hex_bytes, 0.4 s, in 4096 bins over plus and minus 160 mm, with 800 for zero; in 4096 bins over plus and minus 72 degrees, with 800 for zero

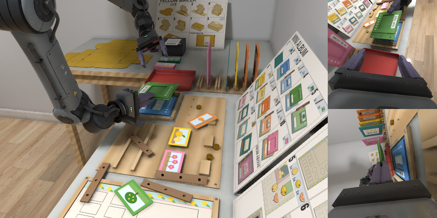R -69 390 731, 63 11 77, -3 99 -12, 5. L -60 357 1003, 23 55 -80, -91 40 2, 94. Base. Camera 463, -3 52 86, 100 5 0

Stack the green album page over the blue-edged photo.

7F18227FE80C8017FEFFF800800800800800800000800800800
